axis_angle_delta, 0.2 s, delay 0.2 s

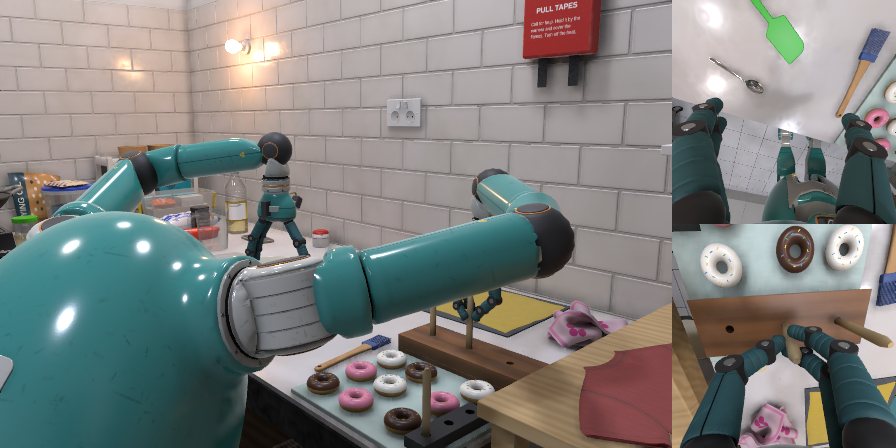R 582 -273 877, -5 11 -99, 28 96 9, 0, tips 0 -6 144, 12 12 147, -12 4 145. L 509 134 940, 0 0 -100, 0 -100 0, 126, tips 0 75 145, 12 -74 147, -12 -74 147. Base. Camera -410 -654 1246, 81 56 -19, 57 -82 -2

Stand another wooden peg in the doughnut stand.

right position: 0.0 0.0 -1.0; gripper: 0.0; thumb: 0.0 0.5 -0.2; index: 0.0 -0.6 -0.2; middle: 0.0 -0.2 -0.1
base: 0.0 0.0 0.0
